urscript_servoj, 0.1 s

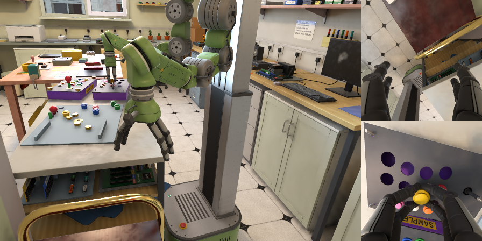R joints 44 -4 64 46 129 136 -5, 409 -516 76, 0 0 -100, 1 100 0, 0, tips 19 -8 145, 18 6 145, -18 8 145, -18 -9 144. L joints 38 -13 82 45 118 151 -139, 417 462 138, 0 0 -100, 79 -62 0, 126, tips 18 74 147, 18 -74 147, -18 -74 147, -18 74 147. Torso joints 755. Base. Camera 536 1050 494, -33 -85 -41, -94 34 3
servoj([0.7718, -0.0628, 1.1234, 0.8083, 2.2469, 2.3783, -0.0820]) # right
rq_move(255) # right
set_thumb([0.019, -0.008, 0.145]) # right
set_index([0.018, 0.006, 0.145]) # right
set_middle([-0.018, 0.008, 0.145]) # right
set_ring([-0.018, -0.009, 0.144]) # right
servoj([0.6693, -0.2202, 1.4237, 0.7822, 2.0553, 2.6281, -2.4202]) # left
rq_move(0) # left
set_thumb([0.018, 0.074, 0.147]) # left
set_index([0.018, -0.074, 0.147]) # left
set_middle([-0.018, -0.074, 0.147]) # left
set_ring([-0.018, 0.074, 0.147]) # left
set_torso([0.755])
set_base([0.000, 0.000, 0.0000])

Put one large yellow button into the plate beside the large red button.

servoj([0.7707, -0.0638, 1.1128, 0.8141, 2.2538, 2.3685, -0.0741]) # right
rq_move(254) # right
set_thumb([0.019, -0.003, 0.142]) # right
set_index([0.018, -0.003, 0.141]) # right
set_middle([-0.018, -0.001, 0.141]) # right
set_ring([-0.018, 0.000, 0.141]) # right
